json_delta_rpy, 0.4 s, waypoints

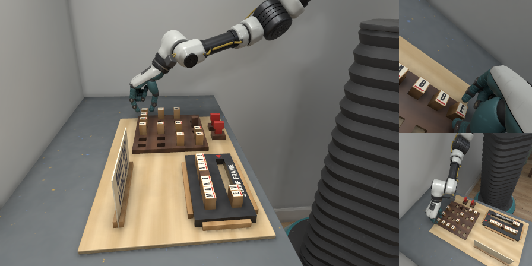R 420 -661 56, 0 0 -100, 71 -70 0, 16, tips 15 25 124, 15 69 126, 6 43 74, -9 41 66, -21 39 59. Base. Camera 968 -14 387, -71 -54 -45, -62 79 3

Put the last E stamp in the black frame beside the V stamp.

{"arm": {"position": {"x": 0.7, "y": -0.3, "z": -9.8}, "rotation": {"roll": -0.1, "pitch": 0.0, "yaw": 0.0}, "thumb": {"thumb_x": 0.1, "thumb_y": -0.1, "thumb_z": 0.0}, "index": {"index_x": 0.3, "index_y": -0.5, "index_z": -0.1}, "middle": {"middle_x": -0.2, "middle_y": 0.3, "middle_z": -0.2}, "ring": {"ring_x": 0.0, "ring_y": 0.0, "ring_z": -0.5}, "little": {"little_x": 0.2, "little_y": 0.0, "little_z": 0.1}}}
